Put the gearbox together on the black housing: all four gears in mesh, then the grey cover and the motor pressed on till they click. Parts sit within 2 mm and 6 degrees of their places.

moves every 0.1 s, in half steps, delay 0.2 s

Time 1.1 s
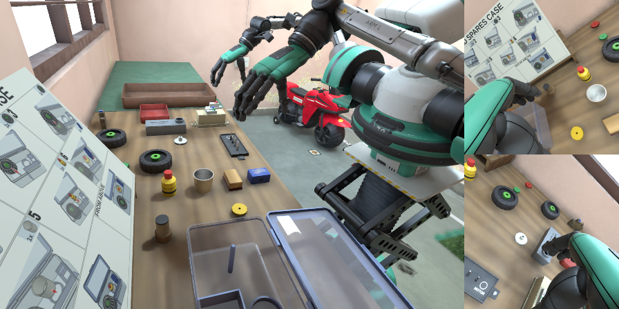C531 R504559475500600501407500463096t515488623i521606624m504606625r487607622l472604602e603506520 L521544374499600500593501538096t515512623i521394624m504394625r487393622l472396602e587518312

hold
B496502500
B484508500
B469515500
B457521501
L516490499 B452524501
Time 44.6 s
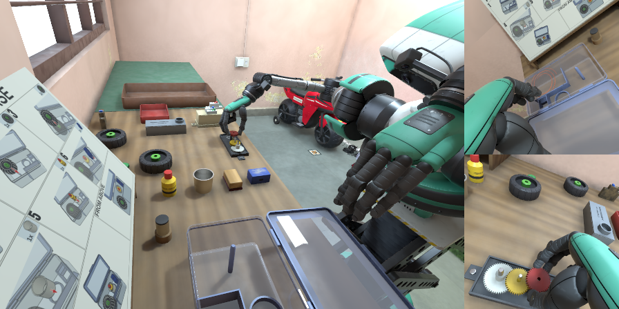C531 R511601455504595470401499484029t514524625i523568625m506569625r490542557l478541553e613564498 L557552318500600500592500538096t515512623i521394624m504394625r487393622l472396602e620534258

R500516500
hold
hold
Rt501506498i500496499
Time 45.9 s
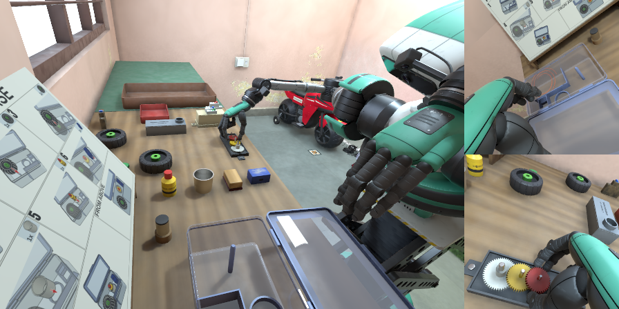C531 R511604455504595470401499484038t514520625i524572626m506574625r490542557l478541553e613564498 L557552318500600500592500538096t515512623i521394624m504394625r487393622l472396602e620534258

R491444494500502500500r500500503e481500503
R465432479502508499500r500500502l500500502e452488510
R437442462503514498500i500501500r500500502e414478510
R412458447504518500500r500500502e390472506
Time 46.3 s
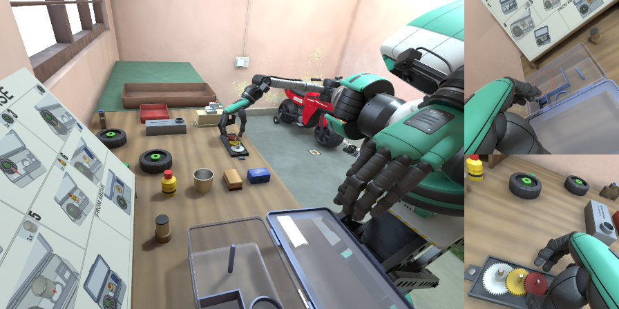C531 R509597454504595470401499485038t515520625i524573625m506573625r490542562l478540557e609564499 L557552318500600500592500538096t515512623i521394624m504394625r487393622l472396602e620534258

R401474442504522500500r500500502l501500501e382472497
R400484440504522500500e377474486
R402490439503522501500t500501500r500499501
R401494442503524501500l500499501
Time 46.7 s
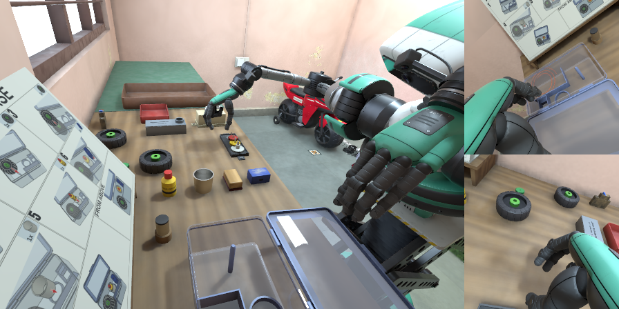C531 R491590444501596472400501498039t515520625i524574626m506573625r490542564l478540558e585558498 L557552318500600500592500538096t515512623i521394624m504394625r487393622l472396602e620534258

R400500440504524500500r500499501
R397500440506524501500
R397500440506522501500
R398500442504522502500
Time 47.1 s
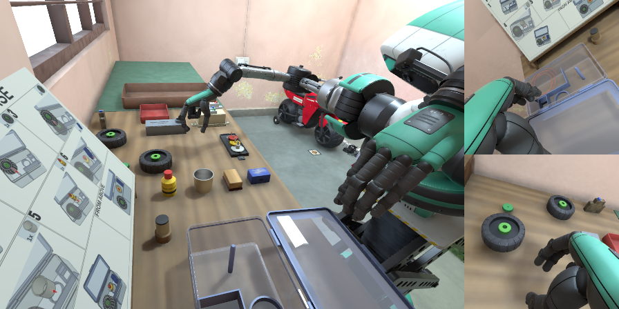C531 R471589432498597475401502513038t515520625i524574626m506573625r490540566l478539559e562554490 L557552318500600500592500538096t515512623i521394624m504394625r487393622l472396602e620534258

R401504442504524500500e406484416
R398506442504524500500e415484407
R398508442506524501500e419486395
R400518443506522501500e426494384
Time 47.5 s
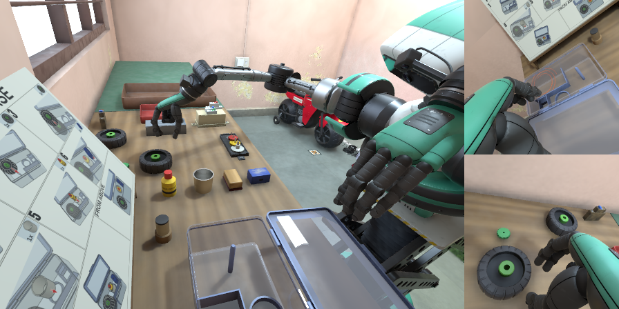C531 R451590420495597478404502529038t515520625i524574626m506573625r490540566l478539559e543551473 L557552318500600500592500538096t515512623i521394624m504394625r487393622l472396602e620534258

R403528445506522501500e436500375
R425538458504518502500
R451546472502512503500
R475536490
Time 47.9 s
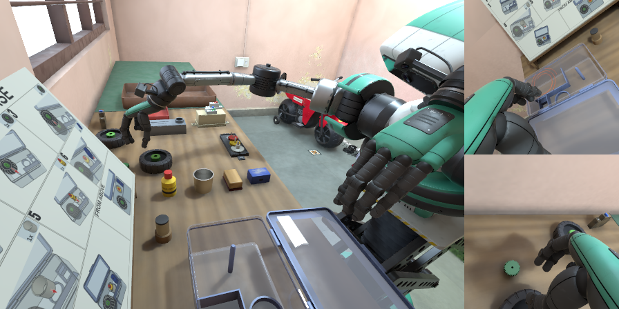C531 R431594409493598482409501542038t515520625i524574626m506573625r490540566l478539559e530551449 L557552318500600500592500538096t515512623i521394624m504394625r487393622l472396602e620534258

R490516499501502502500
hold
hold
hold
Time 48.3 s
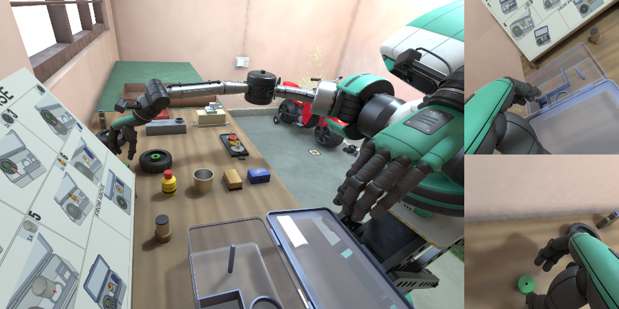C531 R426599406492598483411500546038t515520625i524574626m506573625r490540566l478539559e528553444 L557552318500600500592500538096t515512623i521394624m504394625r487393622l472396602e620534258

R497520495
R495538492498502501500
R495548492
R498540497
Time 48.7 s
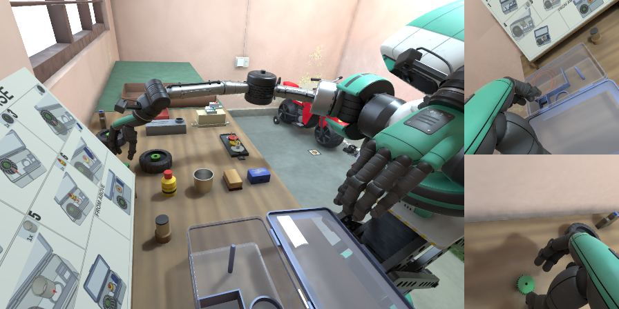C531 R426602406491598483411500546038t515520625i524574626m506573625r490540566l478539559e528554443 L557552318500600500592500538096t515512623i521394624m504394625r487393622l472396602e620534258

R500524500
R501510502
hold
hold
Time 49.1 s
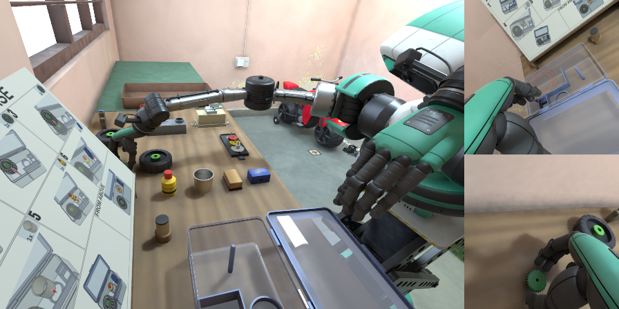C531 R426609405491598482411500546038t515520625i524574626m506573625r490540566l478539559e528557443 L557552318500600500592500538096t515512623i521394624m504394625r487393622l472396602e620534258

Rt500506500i500495500m500495500
hold
Rt500506500i500494500m500495500
Rt500506500i500494500m500495500
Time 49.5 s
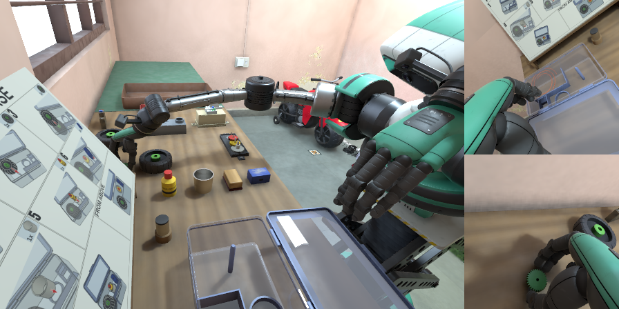C531 R426609405491598482411500546030t515525625i524570626m506569625r490540566l478539559e528557443 L557552318500600500592500538096t515512623i521394624m504394625r487393622l472396602e620534258

Rt500505500i500494500m500495500
Rt500500499i500499500m500495500
Rt501505498i499497499m500499499
Rt501510497i499496498m500499498r500500497l501501498
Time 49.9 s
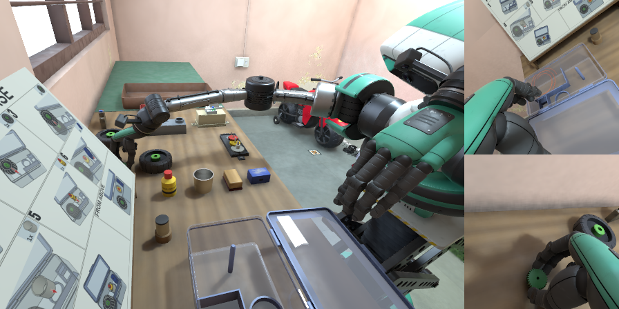C531 R426609405491598482411500546024t515527625i524566626m506565626r490540566l478539559e528557443 L557552318500600500592500538096t515512623i521394624m504394625r487393622l472396602e620534258

Rm500499499
Rm500498499r500500497l501500497
Rm500497499r500500497l500500498
Rt501507499l500500498
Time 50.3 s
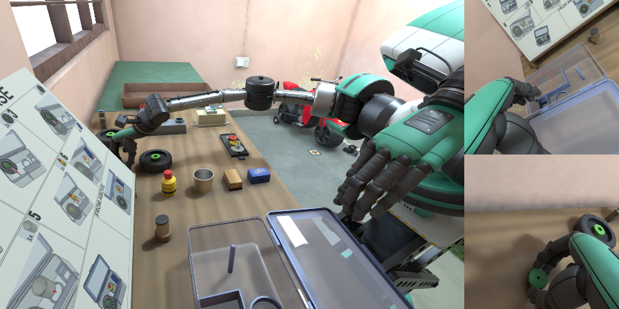C531 R426609405491598482411500546023t515529624i524566625m506566625r490540563l479540557e528557443 L557552318500600500592500538096t515512623i521394624m504394625r487393622l472396602e620534258

Rr500500497l500500498
R502494499
R503468501t501508498r500501498l500501498
R508438505500498500500
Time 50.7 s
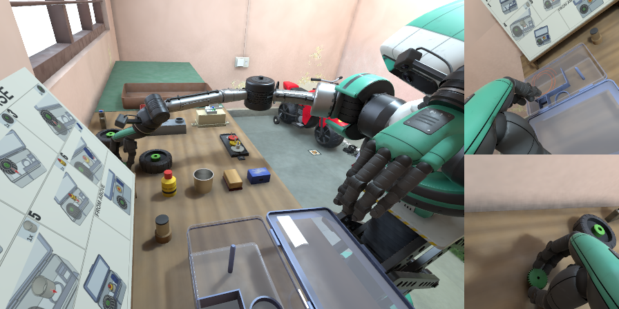C531 R426609405491598482411500546023t515528624i524566625m506566625r490540560l479540554e528557443 L557552318500600500592500538096t515512623i521394624m504394625r487393622l472396602e620534258

R521416515500494500500e513462539
R542412528502490499500r499501499l500501499
R561424544502486499500
R577444553500484500500
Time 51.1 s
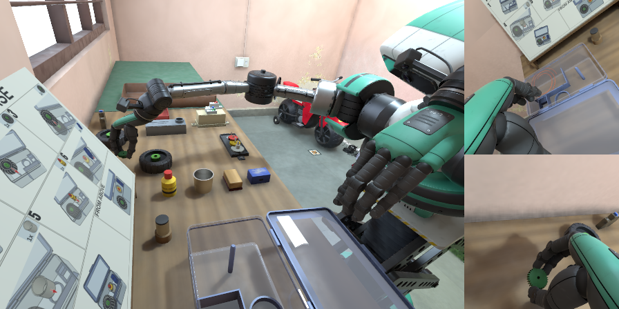C531 R430594407491598482410500543022t515529624i524566625m506566625r490541558l478541553e530551450 L557552318500600500592500538096t515512623i521394624m504394625r487393622l472396602e620534258

R587466561500482500500
R592482562500480500500
R593494564499478498500
R593504564501478497500
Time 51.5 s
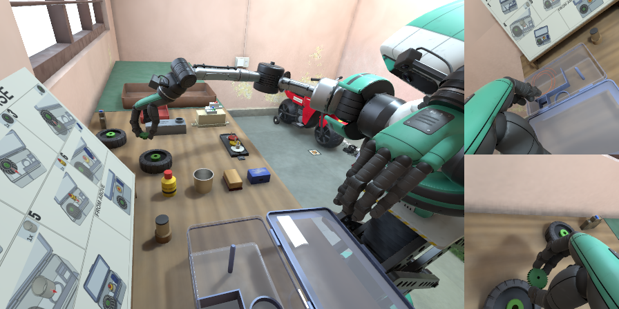C531 R446586419492598482405499533022t515529624i524566625m506566625r490542558l478542552e541550471 L557552318500600500592500538096t515512623i521394624m504394625r487393622l472396602e620534258

R593510564501478497500
R594514561501478497500
R594516561499478498500
R593516564499478498500
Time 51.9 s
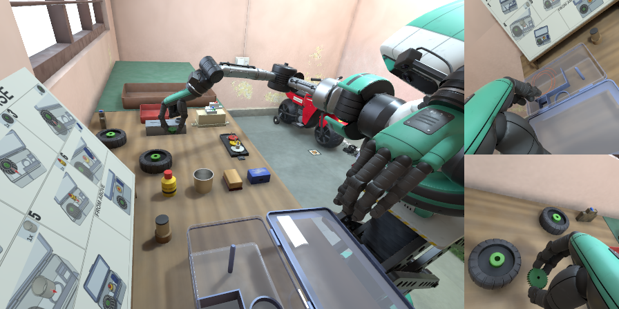C531 R464587431495598481402499518022t515529624i524566625m506566625r490542558l478542552e558553487 L557552318500600500592500538096t515512623i521394624m504394625r487393622l472396602e620534258

R593514564499478498500e605518549
R593514564499478498500e610526539
R592516562499478498500
R592516562501480497500
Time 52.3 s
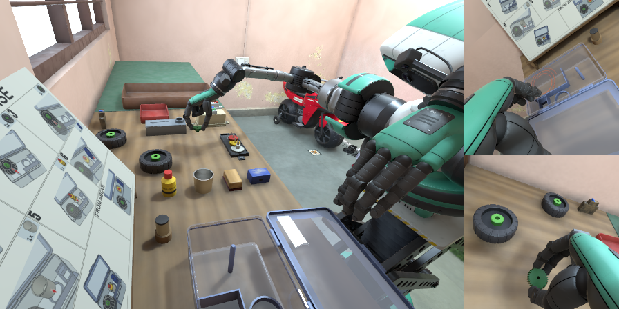C531 R483590443498598480400499504022t515529624i524566625m506566625r490542558l478542552e580557497 L557552318500600500592500538096t515512623i521394624m504394625r487393622l472396602e620534258

R592514562501480497500
R590514559500480500500e607526500
R575512550500482500500e587526494
R555510538499486498500
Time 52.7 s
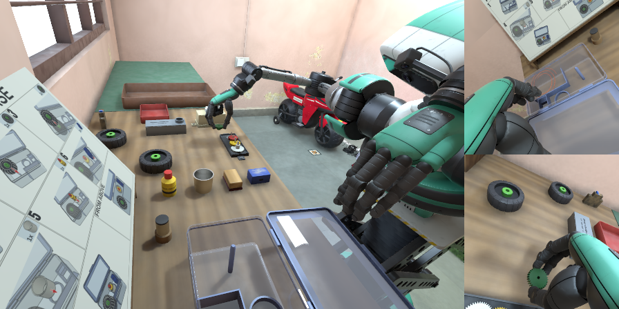C531 R501593455501598481400499490022t515529624i524566625m506566625r490542558l478542552e602562500 L557552318500600500592500538096t515512623i521394624m504394625r487393622l472396602e620534258

R531506523
R514502510
R504500502502498499500
hold
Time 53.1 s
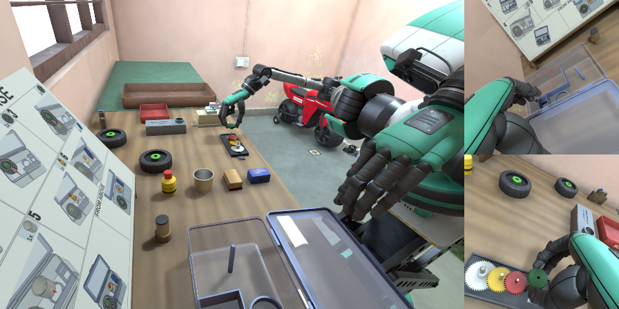C531 R509594460503598480401499484022t515529624i524566625m506566625r490542558l478542552e611564498 L557552318500600500592500538096t515512623i521394624m504394625r487393622l472396602e620534258

hold
R502510499
R502518499502500499500
R502516499
